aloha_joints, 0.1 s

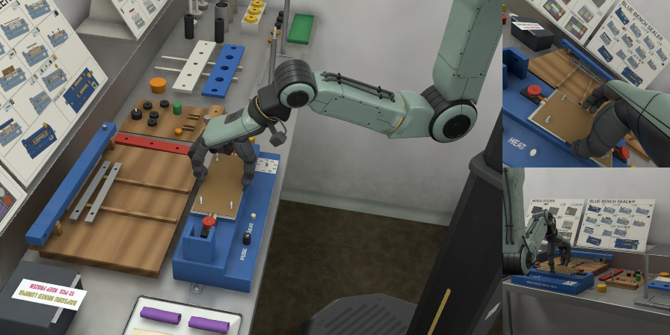R joints -63 -7 119 -14 -78 21, 310 380 93, 0 1 -100, 76 64 1, 73, tips 19 10 149, 31 102 150, 8 102 150, -14 48 80. Torso joints 798. Base. Camera -379 912 855, 57 -50 -65, -63 -77 4
[-1.091, -0.117, 2.085, -0.237, -1.355, 0.370, 0.63, 0.019, 0.010, 0.149, 0.031, 0.102, 0.150, 0.008, 0.102, 0.150, -0.014, 0.048, 0.080, 0.798, 0.000, 0.000, 0.000]

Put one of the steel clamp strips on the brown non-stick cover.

[-1.084, -0.108, 2.120, -0.231, -1.395, 0.353, 0.63, 0.019, 0.009, 0.149, 0.031, 0.102, 0.150, 0.008, 0.102, 0.150, -0.014, 0.048, 0.080, 0.798, 0.000, 0.000, 0.000]
